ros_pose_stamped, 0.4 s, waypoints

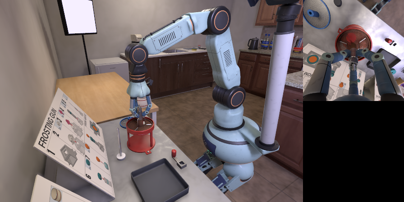R 437 72 162, 0 -1 -100, -28 96 -1, 16, tips 0 -17 146, 15 8 147, -13 8 147. Base. Camera 492 681 498, -16 -89 -42, -98 18 -2
pose: {position: {x: 0.4369, y: 0.0723, z: 0.1620}, orientation: {x: 0.143, y: -0.990, z: 0.004, w: 0.002}}
gripper: {position: 0.0164}
thumb: {thumb_x: 0.0000, thumb_y: -0.0171, thumb_z: 0.1464}
index: {index_x: 0.0145, index_y: 0.0077, index_z: 0.1468}
middle: {middle_x: -0.0131, middle_y: 0.0076, middle_z: 0.1468}
base: {forward: 0.0000, left: 0.0000, turn_left: 0.000}

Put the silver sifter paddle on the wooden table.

pose: {position: {x: 0.4370, y: 0.0723, z: 0.1890}, orientation: {x: 0.143, y: -0.990, z: 0.004, w: 0.002}}
gripper: {position: 0.0014}
thumb: {thumb_x: 0.0000, thumb_y: -0.0052, thumb_z: 0.1407}
index: {index_x: -0.0024, index_y: -0.0011, index_z: 0.1369}
middle: {middle_x: 0.0032, middle_y: -0.0022, middle_z: 0.1364}
base: {forward: 0.0001, left: -0.0001, turn_left: 0.000}
